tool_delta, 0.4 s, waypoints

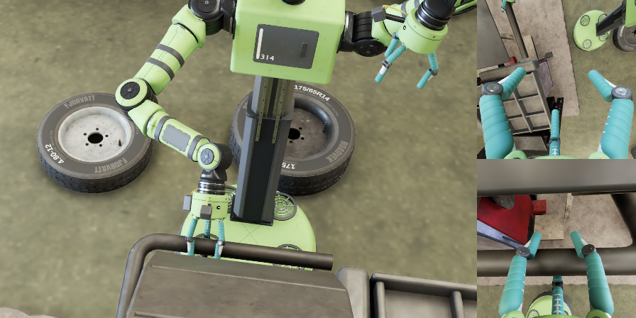R 31 1396 798, -6 64 -77, -89 -38 -24, 56. L 409 1017 1034, -24 97 -8, -15 5 99, 102. Camera 2590, 6 79 61, 100 -8 0

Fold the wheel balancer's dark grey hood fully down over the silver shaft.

R492496503502495500539 L501498501500500500500
